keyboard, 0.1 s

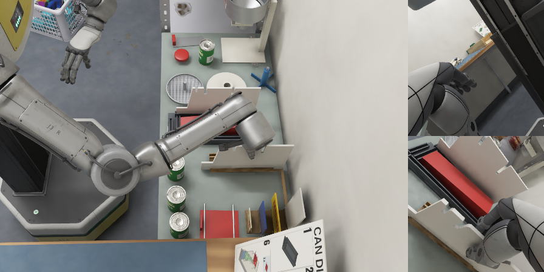R 194 1074 551, 22 95 -21, -3 23 97, 1, tips 17 40 134, 26 58 136, 7 57 135, -11 46 61. L -363 1099 848, -17 89 -42, 33 45 83, 104, tips 9 10 133, 25 -112 135, 7 -113 135, -11 -113 131. Base. Camera 1188, 4 87 49, 100 -5 0

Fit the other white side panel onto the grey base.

R> r5 x1
